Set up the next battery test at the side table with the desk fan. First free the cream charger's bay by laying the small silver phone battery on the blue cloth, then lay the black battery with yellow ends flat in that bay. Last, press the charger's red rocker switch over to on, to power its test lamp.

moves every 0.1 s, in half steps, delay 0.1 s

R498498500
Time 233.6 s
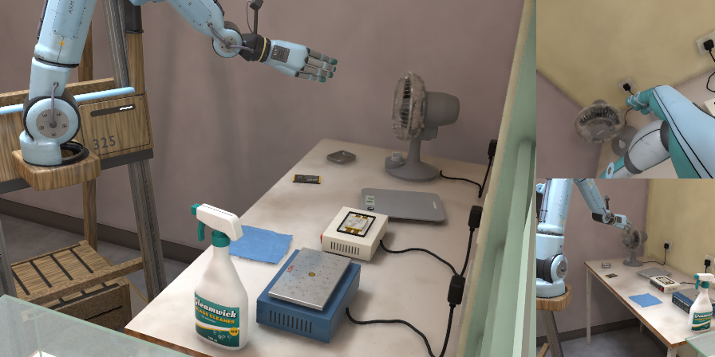C524 R532582631562534571575503434096t515488623i521606624m504606625r487607622l472604602e408505593

Rm500498500
Ri498500500m500481499r500489501l500498501
Ri496500500m500456485r500458494l502476507
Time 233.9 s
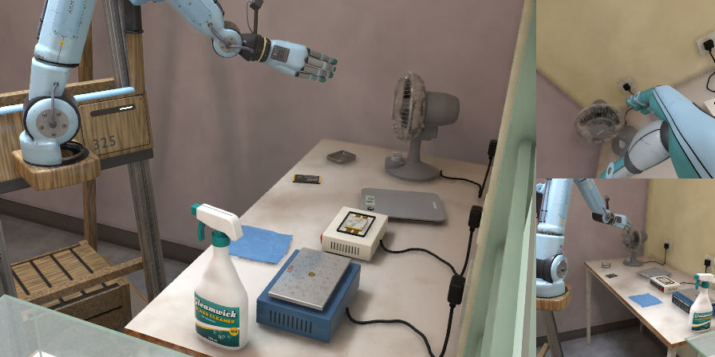C524 R532582631562534571575503434096t515488623i521606624m504604625r487606622l472604602e408505593

Ri495500500m502446462r502437467l506446496
Rm502460457r503451448l507440468
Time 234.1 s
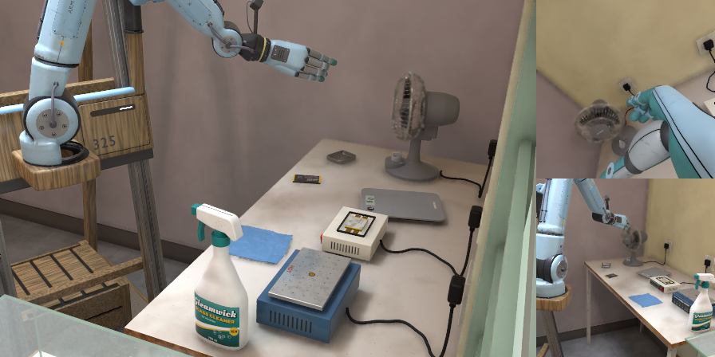C524 R532582631562534571575503434085t515488623i518605624m504571616r487575620l473588608e408505593

Ri498500500m502484470l505463455
Rl501490466
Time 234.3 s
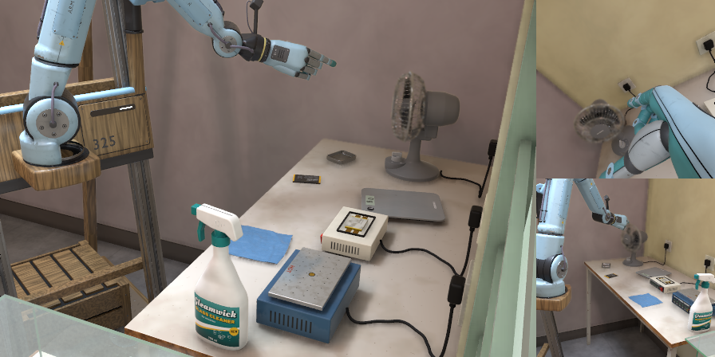C524 R532582631562534571575503434072t515488623i516604624m506545585r490540580l478541585e408505593

Rm500499494l500500486
Ri499500500m500500496r500501495l500501494
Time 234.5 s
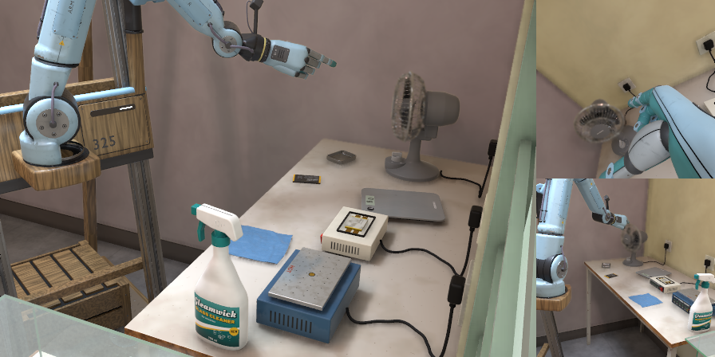C524 R532582631562534571575503434072t515488623i515605624m506544578r490540571l479538564e408505593

R502508489496498503500t500503501i500496501m500500497
R510522472489498506500t500507502i500493502
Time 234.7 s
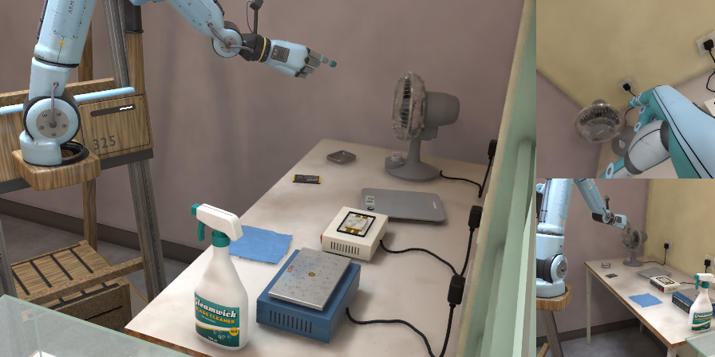C524 R532582631562534571575503434072t515488623i515605624m506544575r490540568l479539561e408505593

R518542446480494511500t500510501i500491501r500500499
R526560425470492517500t500511500i500490500
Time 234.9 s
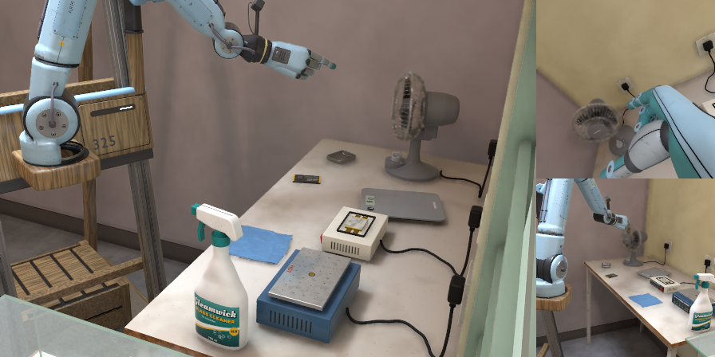C524 R533584629561537570575502434065t515492624i515600625m506544575r490541566l479539560e409505593

R531574408465492520500t500509499i500490496
R534582399461490523500t500509495i500490491
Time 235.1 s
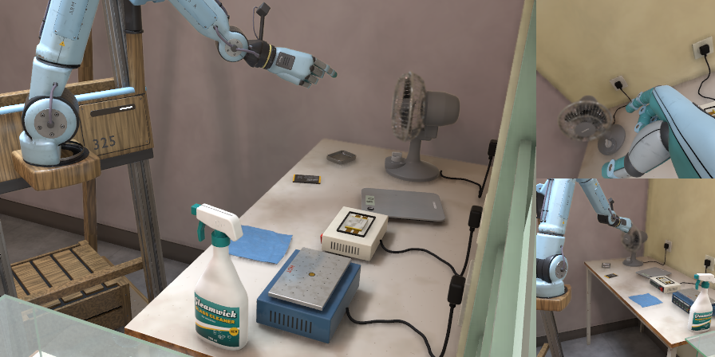C524 R535589623557545569577501436053t515500624i515592625m506544575r490540566l479539560e411506592

R536586397461490523500t500510488i500491487
R535588395459490523500t501511484i501491486
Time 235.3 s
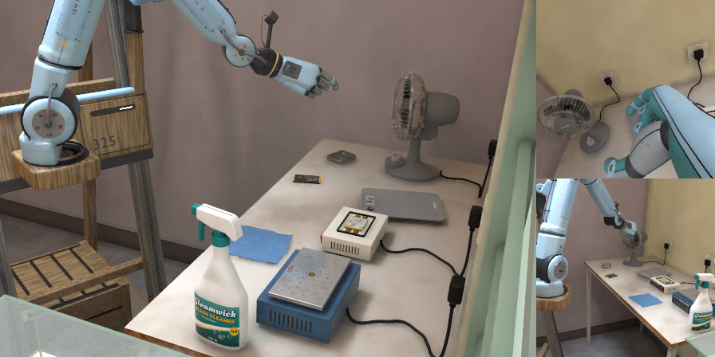C524 R537596615552555565578499438043t516507622i515584619m506544575r490540566l479539560e415507590

R537588395459490523500t500508487i500497492
R537588395460490525500i501496496
